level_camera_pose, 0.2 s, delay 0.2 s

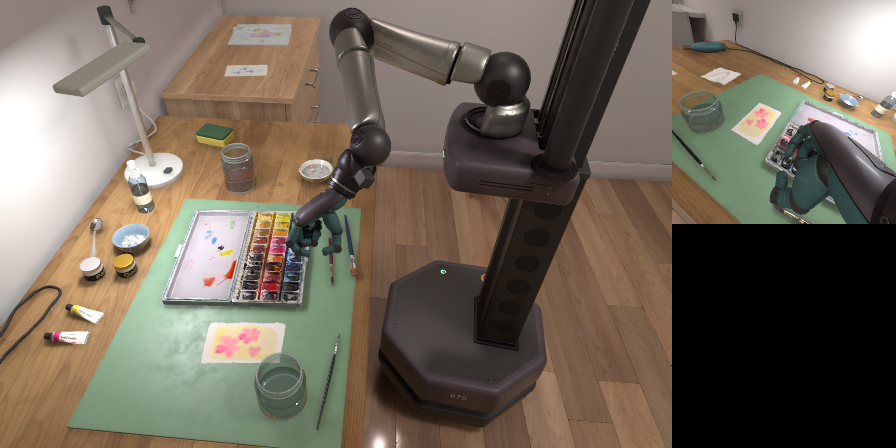R -38 662 642, 5 91 -41, -99 0 -11, 11, tips 17 29 106, 18 66 107, 6 43 74, -10 40 65, -21 39 59. Camera 1518, 0 67 75, 100 0 0
R490666410505591459401500489011t500500500i500500500m500500500r500500500l500500500

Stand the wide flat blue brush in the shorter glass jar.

R500669437502599484401500490002t501504499i501494498r499500500
